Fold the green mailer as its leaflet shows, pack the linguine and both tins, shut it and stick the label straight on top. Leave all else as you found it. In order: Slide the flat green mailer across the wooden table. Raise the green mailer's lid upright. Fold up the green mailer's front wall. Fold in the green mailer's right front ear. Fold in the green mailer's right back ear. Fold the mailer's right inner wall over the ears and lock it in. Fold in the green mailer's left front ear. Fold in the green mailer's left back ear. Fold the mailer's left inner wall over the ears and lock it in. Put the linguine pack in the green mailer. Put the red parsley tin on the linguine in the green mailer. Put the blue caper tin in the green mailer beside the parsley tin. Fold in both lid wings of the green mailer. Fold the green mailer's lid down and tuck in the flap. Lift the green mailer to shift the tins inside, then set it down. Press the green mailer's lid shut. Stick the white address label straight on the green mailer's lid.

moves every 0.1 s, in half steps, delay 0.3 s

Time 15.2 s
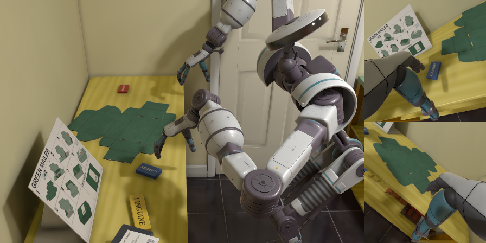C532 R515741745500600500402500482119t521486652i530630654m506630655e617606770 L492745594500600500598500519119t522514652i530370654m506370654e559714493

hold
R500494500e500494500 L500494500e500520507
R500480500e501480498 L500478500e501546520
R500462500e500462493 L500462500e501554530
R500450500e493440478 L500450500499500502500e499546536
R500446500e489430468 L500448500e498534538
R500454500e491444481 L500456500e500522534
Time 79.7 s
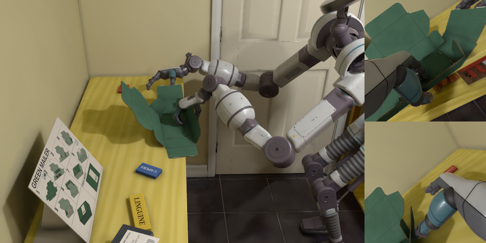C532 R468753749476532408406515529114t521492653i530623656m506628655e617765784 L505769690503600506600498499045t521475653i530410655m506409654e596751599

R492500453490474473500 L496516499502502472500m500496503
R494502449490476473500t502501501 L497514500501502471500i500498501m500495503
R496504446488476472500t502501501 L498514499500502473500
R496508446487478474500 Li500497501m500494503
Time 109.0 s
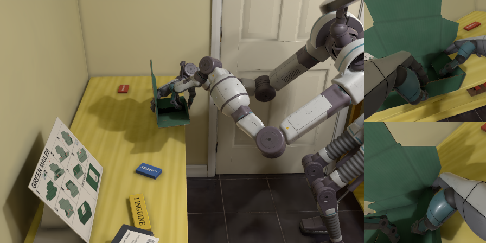C532 R478757710502529404405531508110t525495653i529622656m506628654e613768771 L503748690500600507600499505007t516458651i530433650m506428651e589743602

Rt491500499i500489502 Lt505506502i500488504m500493502
Rt491500499i500491502 Lt506507502m500492503
Lt506507501
Lt505499500m500497501
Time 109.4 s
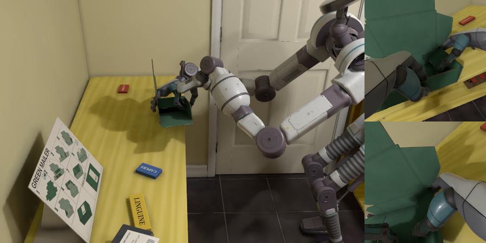C532 R478757710501529404405530508109t523494653i530619656m506628654e613768771 L503748690501600506600499505004t517457652i530435651m506430652e589743602

R505504493503494507500t496502500 L487494501502498504500t504495499
R512506486506492512500t497502500i499495501 L470488504506492512500t504492499
R514508483506492512500t497502500 L454486507510488517500t504488498
Rt496501500i499494501 L448484508512486521500t507479497
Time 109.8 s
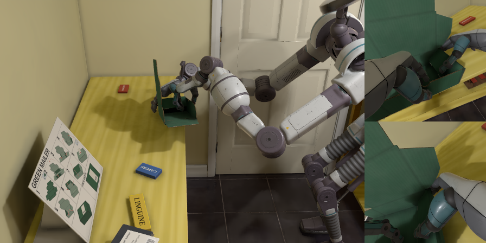C532 R479757709503530405405529507110t519492652i530617657m506628654e613768771 L503748690500600506600499505029t521471655i530422655m506422655e589743602

L442486516515486520500t512468496
Rt493498499 L439492528517484522500t517459496
Ri501485503 L444498541516484519500t523450495
R518504474t492494498i502479505 L457502551515490513500t530441493e494506540
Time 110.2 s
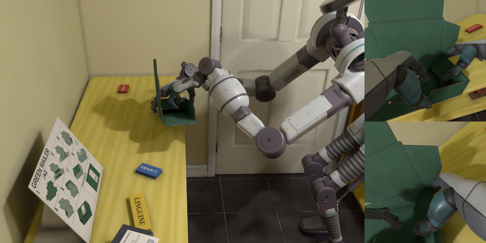C532 R479758709503531405404526506108t524500654i528627654m506628654e613768771 L493746691488598514599510513051t507494653i530422655m506422655e590744603

Rt492494498i503475507 L469502547510494510500t538433491
Rt493495499i503473509m500492502 L477502533t542432490
Rt495496499i503469510m500489503 Lt546432489
Ri503467510m500486503 Lt548432489
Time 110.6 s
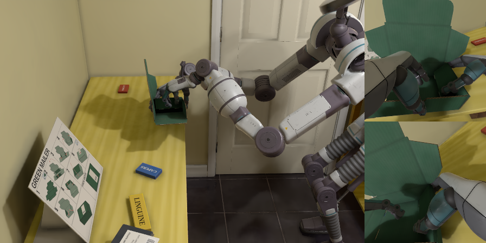C532 R478758712502531405404526507117t522501654i528640648m506636652e613768772 L487746697482596520597514519054t493497649i530422655m506422655e589745609

Rt497497499i504465512m499484503 Lt550433489
Rt498496499m499482503
Rt499495499m499480504 Lt549433488
Rt499495499m499478504 Lt546433487
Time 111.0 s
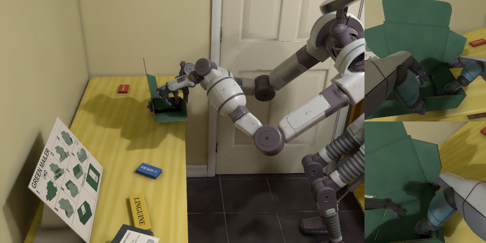C532 R478758712502531405404526507119t520500654i529644647m506638652e613768772 L487746698483596520597514519053t495495650i530422655m506422655e589745609

Rt500496499i503464512m499476504 Lt546432487
Rm499475503 Lt547432486
Ri504464512m499473503
Rt500499499m499472503 Lt546432486
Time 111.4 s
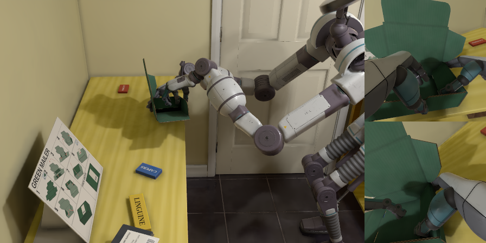C532 R478758712502532405404526507119t520495653i529646646m506637653e612767772 L488746698483597520597513518054t500497651i530422655m506422655e589745609

Rt500499500m499471503 Lt546432486
Rt500499500m499470503
Ri504466511m499469503
Rm499468503
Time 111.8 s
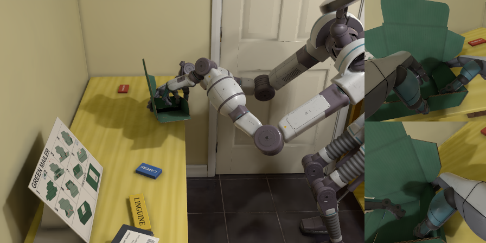C532 R477759712502532405404526506119t521494652i530644647m506636653e612767772 L488746698484597520598513518056t504498652i530422655m506422655e588745609

Rm499467502
Rt500501500m499466502
Rm499465502
Ri504466511m499464502
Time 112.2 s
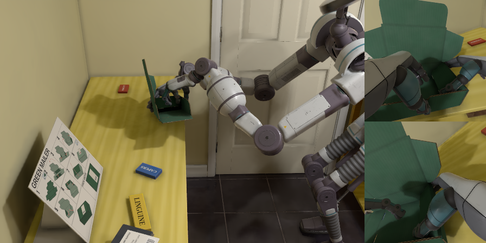C532 R477759712503532405404526506119t522493652i530644647m506634653e612767772 L488745698484597520598513517057t506500652i530422655m506422655e588745609

Rm499463502
Rm500463501
Rm500462501 Lt541430486
Rm500462501
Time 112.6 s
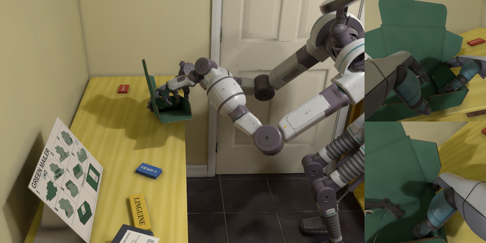C532 R477759712503532405404526506119t523493652i530643647m506633653e612767772 L488745698484597520598513517058t507500652i530422655m506422655e588745609

Rt498501500m499461500
Ri504468510m499461500
Rm500460500 Lt542430487
Ri504471509m500460500
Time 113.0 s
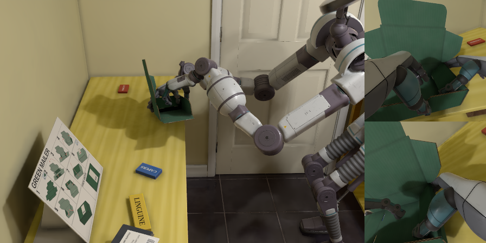C532 R477759712503532405404526506119t523492652i531642648m506632654e612767772 L488745699484597520598513517059t507502652i530422655m506422655e588745609

hold
Ri504468510 Lt541426486
Ri504468510 Lt541426486
hold
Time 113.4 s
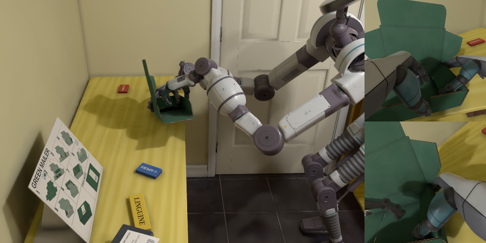C532 R477759712503532405404526506119t522492652i531640649m506631654e612767772 L488745699484597520598513516061t507503651i530422655m506422655e588745609

Ri504471509m500460499
Rt498502501i503469510
hold
hold
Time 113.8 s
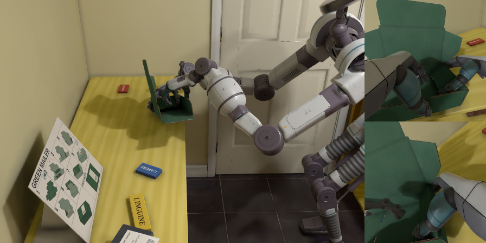C532 R477759712503532405404527506119t522491652i531642648m506631654e612767772 L488745699484597520598513516061t507503651i530422655m506422655e588745609

Ri503469510
hold
Rt498504500m500460498
hold
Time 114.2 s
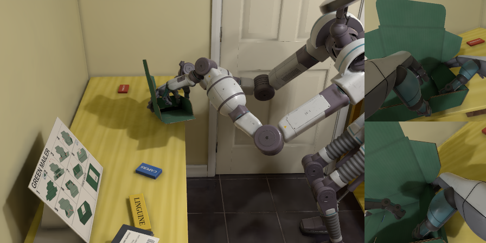C532 R477759712503532405404527506119t522491652i531642648m506630654e612767772 L488745699484597520598513516061t507503651i530422655m506422655e588745609

Rm500459498
Rt497502501
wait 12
Ri502469510
hold
hold
hold
hold
hold
hold
Ri503469510
hold
hold
L481516509
L488524504505488511500
L490528500503488510500t540429487
Ri502469509 L492526501
Rt500505501i501470509 L493528500501490508500
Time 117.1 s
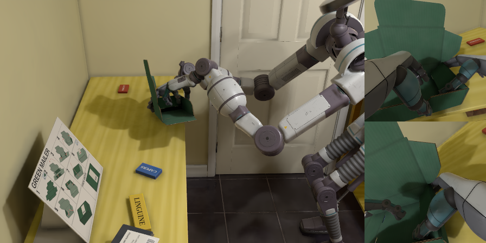C532 R478759712503532405404526505119t520489652i532641649m505630654e612767772 L490747698484597520598513516060t511503652i530422655m506422655e590746608

Rt501504501 L494528498
Ri499474507m501462499 L492526497503488507500t529430485
Rt502500500 L492526497501488506500t525431485
Rt501496500i498477506 L491524496t523432484
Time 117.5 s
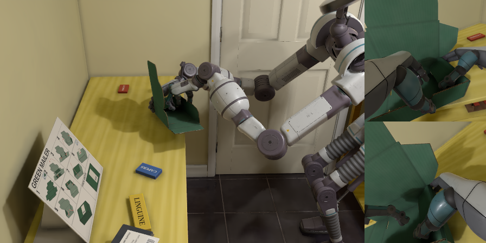C532 R478759710503534406403524506117t520493653i534634652m504628653e612768772 L493752696485597519598512516057t522499654i530422655m506422655e592749605

Rt501495500i497478505m502463500 L492524497498490506500t522433484
Rt500495500i497480505m502464500 L492524497499490504500t521435484e505506503
Ri496481504 L493524500499490504500t519438484
Ri496483504m502464501 L493526500499490504500
